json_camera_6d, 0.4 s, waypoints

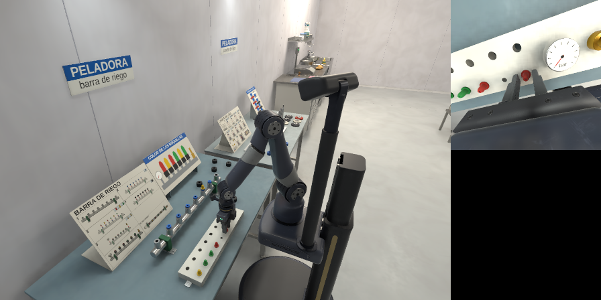R 4 371 1168, 0 88 47, 43 -42 80, 28. Base. Camera 925, -1 -88 -47
{"arm": {"position": [0.004, 0.371, 1.168], "rotation": [-0.903, -0.199, 0.380, 0.429, -0.424, 0.798], "gripper": 0.028}, "base": [0.000, 0.000, 0.000]}

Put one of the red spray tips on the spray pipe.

{"arm": {"position": [0.004, 0.371, 1.168], "rotation": [-0.903, -0.200, 0.380, 0.429, -0.424, 0.798], "gripper": 0.009}, "base": [0.000, 0.000, 0.000]}
